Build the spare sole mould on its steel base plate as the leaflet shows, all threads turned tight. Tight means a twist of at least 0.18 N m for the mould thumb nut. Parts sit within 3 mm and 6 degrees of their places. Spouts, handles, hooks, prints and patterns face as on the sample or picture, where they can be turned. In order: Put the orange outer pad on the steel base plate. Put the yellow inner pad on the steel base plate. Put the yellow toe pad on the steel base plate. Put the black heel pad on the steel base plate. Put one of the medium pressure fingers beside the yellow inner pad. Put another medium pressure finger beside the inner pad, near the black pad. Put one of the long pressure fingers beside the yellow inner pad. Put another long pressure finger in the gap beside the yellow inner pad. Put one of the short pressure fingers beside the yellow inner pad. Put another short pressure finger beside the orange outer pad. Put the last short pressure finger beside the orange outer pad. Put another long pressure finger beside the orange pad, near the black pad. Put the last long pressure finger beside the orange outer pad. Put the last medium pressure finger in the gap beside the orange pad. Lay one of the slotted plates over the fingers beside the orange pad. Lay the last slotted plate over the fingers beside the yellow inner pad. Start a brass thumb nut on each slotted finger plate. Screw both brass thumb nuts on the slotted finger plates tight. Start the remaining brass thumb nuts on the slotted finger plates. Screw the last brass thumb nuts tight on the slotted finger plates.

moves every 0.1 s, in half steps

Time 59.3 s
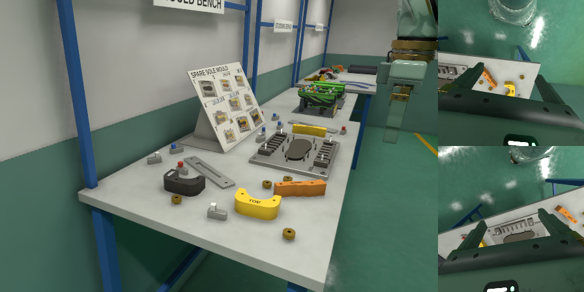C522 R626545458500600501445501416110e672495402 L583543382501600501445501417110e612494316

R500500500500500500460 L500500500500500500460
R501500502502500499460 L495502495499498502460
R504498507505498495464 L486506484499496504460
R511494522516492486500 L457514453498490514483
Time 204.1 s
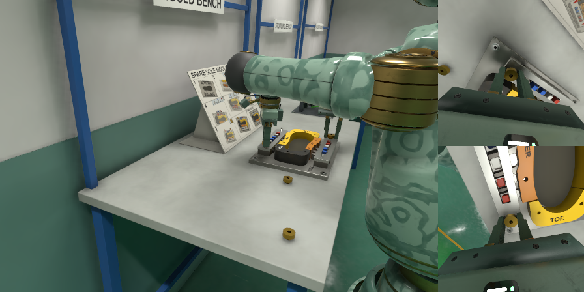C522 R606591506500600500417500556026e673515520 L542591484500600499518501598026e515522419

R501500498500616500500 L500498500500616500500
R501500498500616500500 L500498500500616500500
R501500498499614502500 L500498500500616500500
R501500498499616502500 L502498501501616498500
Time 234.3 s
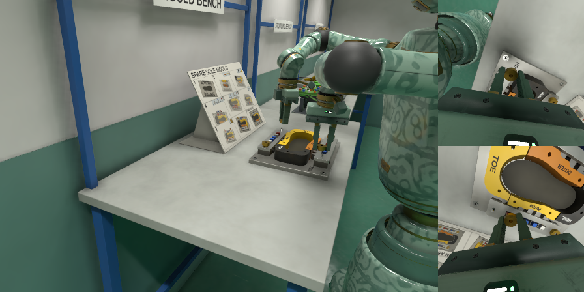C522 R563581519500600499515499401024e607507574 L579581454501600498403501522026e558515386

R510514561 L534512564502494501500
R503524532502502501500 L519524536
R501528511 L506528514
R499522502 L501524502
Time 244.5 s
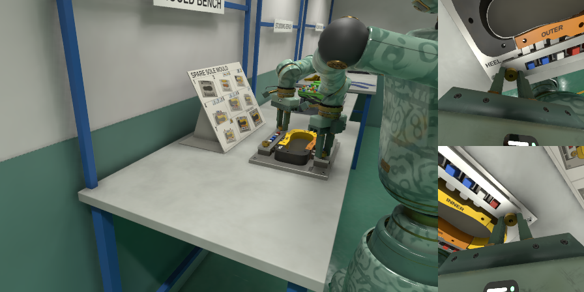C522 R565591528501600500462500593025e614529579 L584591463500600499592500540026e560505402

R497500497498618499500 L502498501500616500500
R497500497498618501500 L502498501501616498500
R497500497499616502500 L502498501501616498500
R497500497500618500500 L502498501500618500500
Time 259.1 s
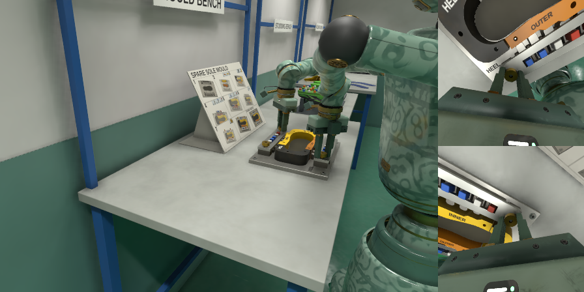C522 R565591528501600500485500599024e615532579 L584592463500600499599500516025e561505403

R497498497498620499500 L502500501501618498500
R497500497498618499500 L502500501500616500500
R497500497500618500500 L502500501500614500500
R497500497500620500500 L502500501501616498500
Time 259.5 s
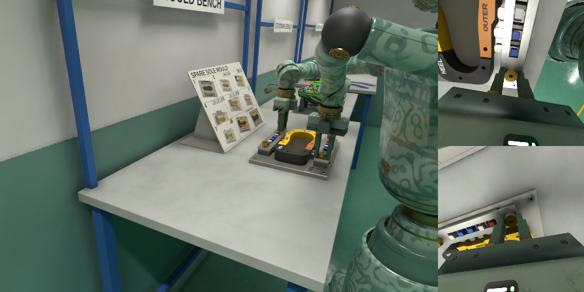C522 R564591528501600500563499577024e616536578 L584592463500600499578499438025e562500404

R497500497498616499500 L502500501501616498500
R498500499498602499500 L502500501500616500500
R498500499500588500500 L502500501500614500500
R498500499500580500500 L502500501500600500500
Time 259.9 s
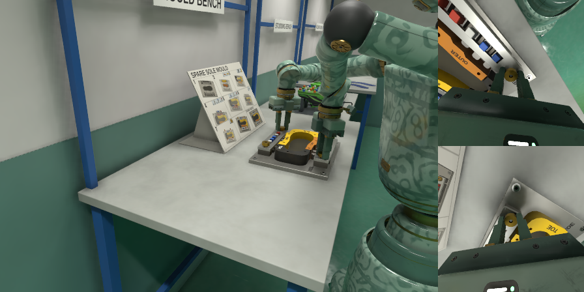C522 R564591528500600500598500519024e616540577 L584592463500600499508499400025e563497406

R498500499498576499500 L502500501500584500500
R498500499498576499500 L502498501500576500500
R498498499498578499500 L502498501500574500500
R499498498498578499500 L502498501500574500500
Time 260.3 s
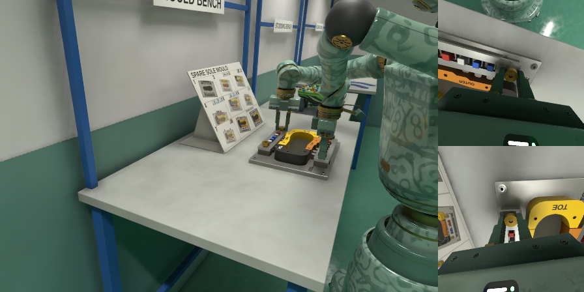C522 R564591528500600500594500466024e616543577 L584592463500600499454499411025e564496407

R501498498498578499500 L502498501500574500500
R501498498498578499500 L502498501500576500500
R501498498498574499500 L502498501500570500500
R502498501500486500500 L502498501500484500500
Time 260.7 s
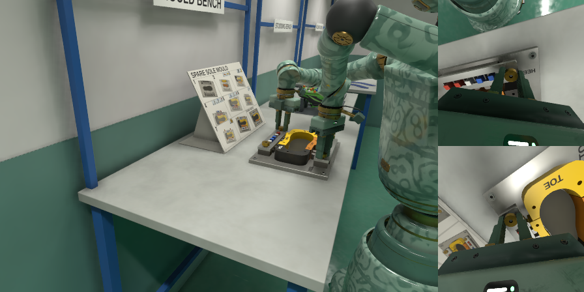C522 R564591528500600500570500429024e617547576 L584592463501600499420500440026e564494408

hold
hold
hold
hold
L500498500500478500511
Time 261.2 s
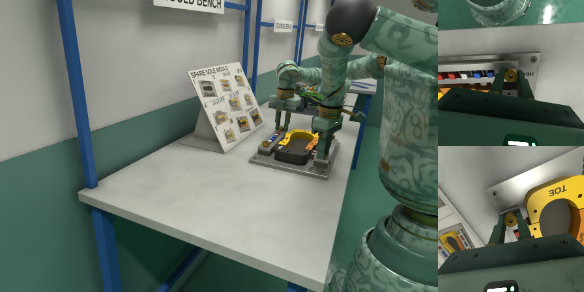C522 R564591528500600500582500442024e617546576 L584592463501600499432499427025e564495407

L500498500500450500500
L500498500500420500500
L502500501500400500500
L502500499500390500500
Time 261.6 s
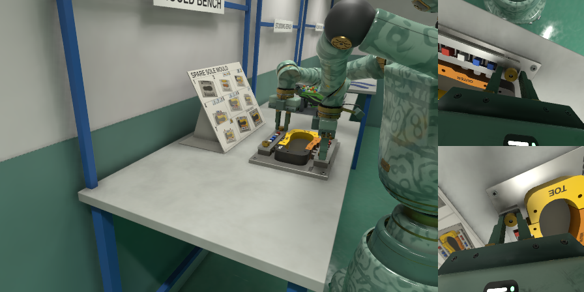C522 R564591528500600500582500442024e617546576 L584592463501600499477499403036e564496406

L501500498500392500500
L501500498500408500500
L502500501500436500464
L502498501500486500500
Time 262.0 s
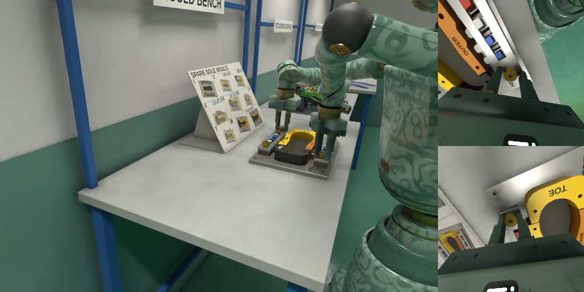C522 R564591528500600500582500442024e617546576 L584592463501600499540499408031e562499405

L502498501500534500500
L502498499499562502500
L502498499500572500500
L502498499500576500500
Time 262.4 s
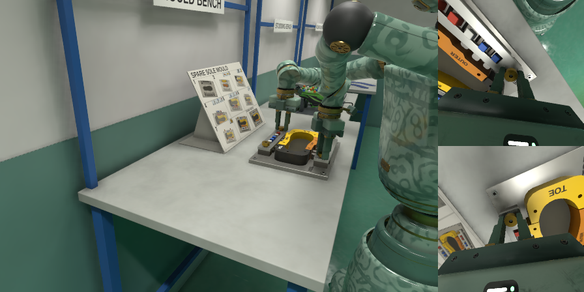C522 R564591528500600500582500442024e617546576 L584592463500600499514499401026e563498406

L502498501500488500500
hold
hold
hold
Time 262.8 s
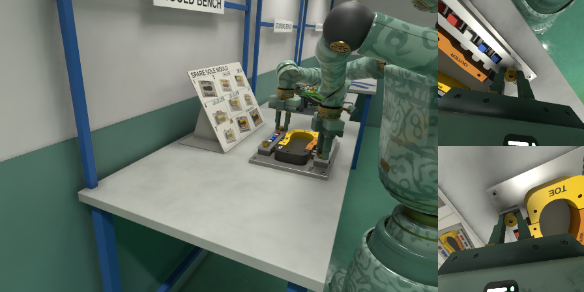C522 R564591528500600500582500443024e617546576 L584592463500600499512499401026e563498406

hold
R502498501500504500500 L502498501500504500500
R502498501500508500500 L502498501500508500500
R502498499500510500500
hold
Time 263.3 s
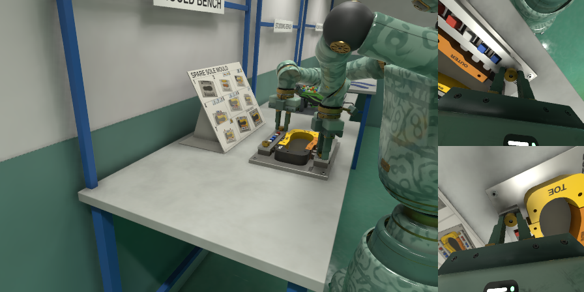C522 R564591528500600500580500440024e617546576 L584592463501600499509499400026e563498406

hold
L502498501500510500500
L502498501500520500500
L502498501500530500500
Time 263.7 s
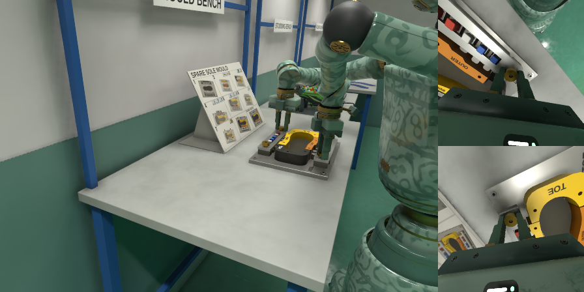C522 R564591528500600500580500440024e617546576 L584592463501600499506499400026e563498406

L502498501500536500500
L502498501500532500500
L500498500502524501500
L500498500502518501500
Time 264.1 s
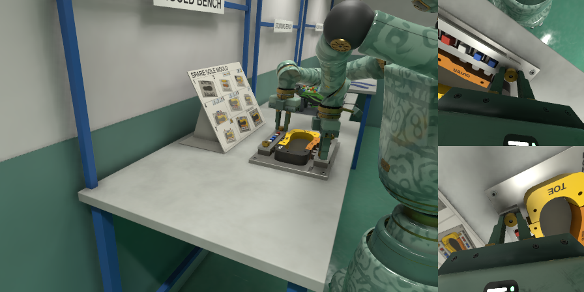C522 R564591528500600500580500439024e617546576 L584592463501600499483499401026e563497406

L500498500499516502500
L500498500499514502500
L500498500500516500500
L502498501500526500500
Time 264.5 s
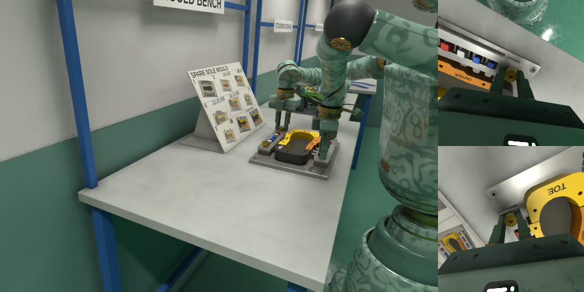C522 R564591528500600500579500439024e617546576 L584592463500600499473499404025e563496407

L502500501500536500500
L502500501500542500500
L500500500502542501500
R500498500500500500500 L500500500500496500500
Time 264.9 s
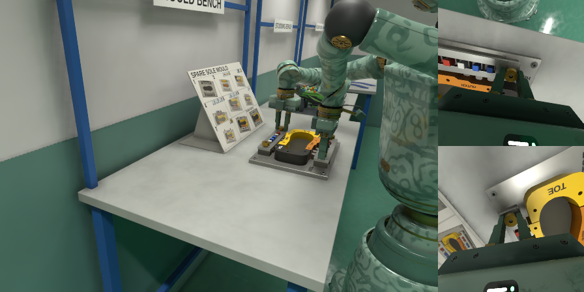C522 R564591528500600500579500439024e617546576 L584592463500600499450499414024e564496407

hold
hold
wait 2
L502498501500502500500
L502498501500506500500
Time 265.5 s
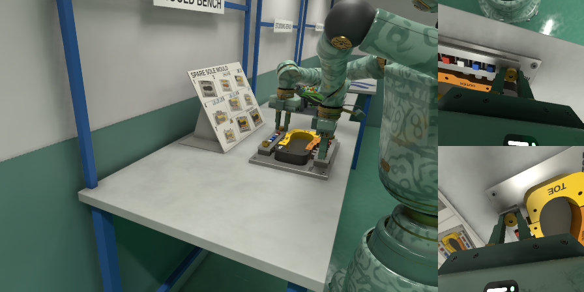C522 R564591528500600500579500439024e617546576 L584592463500600499456499410024e564496407

hold
L502498501500506500500
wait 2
R500498500500500500514 L502498501500504500514
hold
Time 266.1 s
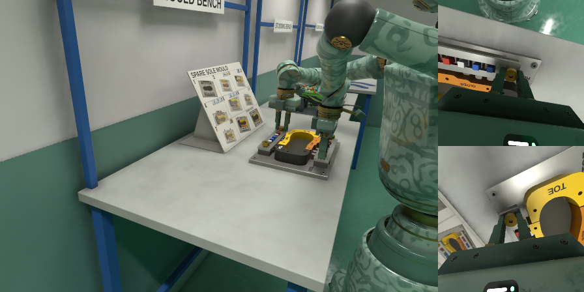C522 R564591528500600500579500439024e617546576 L584592463500600499455499411024e564496407

hold
R502500499 L501500498
R502494499 L501496498
R502482499 L501488498
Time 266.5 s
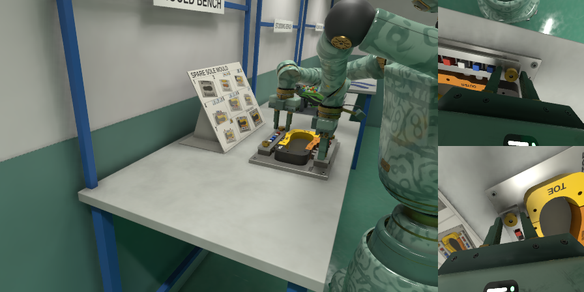C522 R564591528500600500579500439038e617546576 L584592463501600499453499412038e564496407

R502456501 L500468500
R502424501 L502442501
R514410510500492500522 L502424501500500500522
R534420528500482500500 L502418499
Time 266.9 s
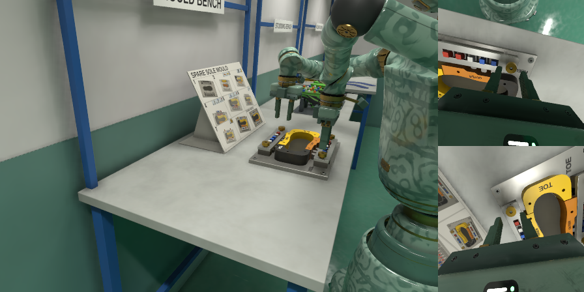C522 R565578529500600500581500441043e615539577 L584581463500600499453499412040e566489404

R542446537500478500500 L502430499
R536474533500480500500 L502456499
R523492521500486500500 L500480500
hold
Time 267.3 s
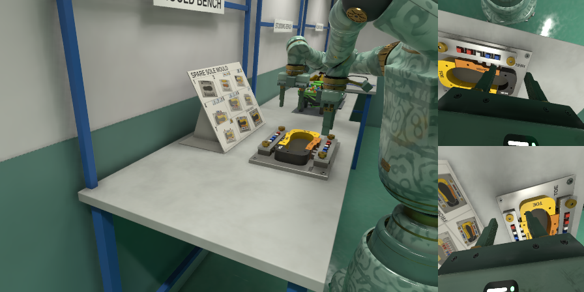C522 R572570535500600500588500452060e624533582 L584571463501600499453499412060e568484400

L500498500
hold
hold
hold
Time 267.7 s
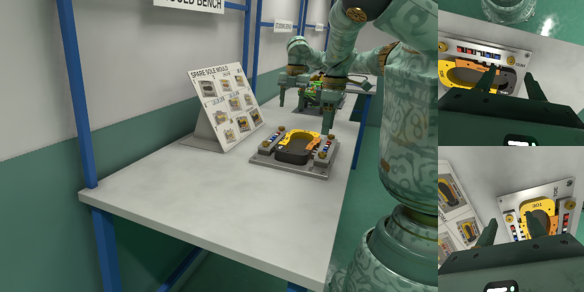C522 R572570535500600500588500453060e624533583 L584571463501600498453499412060e568484400

hold
hold
hold
hold
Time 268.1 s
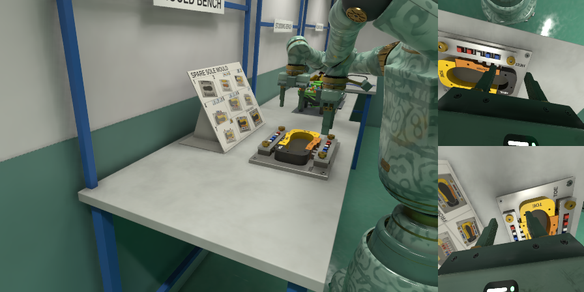C522 R572570535500600500588500453060e624533583 L584571463501600498453499412060e568484400

done
